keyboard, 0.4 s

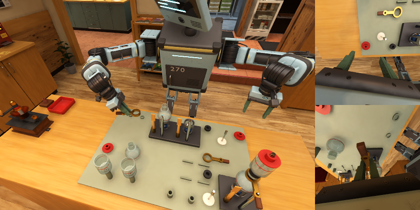R -163 562 558, 50 87 0, -2 1 100, 13. L 444 510 494, 0 100 0, -87 0 49, 73. Base. Camera 750, -1 68 73, 100 1 0

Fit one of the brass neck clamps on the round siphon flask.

R> d37 r22 w14 q16 x13
